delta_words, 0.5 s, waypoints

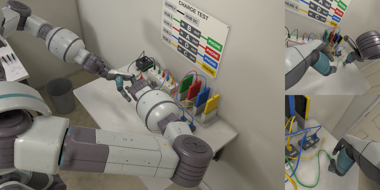R 98 1019 724, 1 100 0, 79 -1 -61, 7, tips 25 38 133, 26 78 135, 9 54 93. L -50 928 863, 38 55 -74, -87 -5 -49, 10, tips 21 -37 153, 23 -79 155, 8 -55 93. Base. Camera 1882, 0 73 69, 100 0 0

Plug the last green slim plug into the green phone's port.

R right 15 down 14 near 22 cw 34 close 1t500500500i500501500m500500500 L right 0 open 1t500500501i500500500m500500500 B500500500
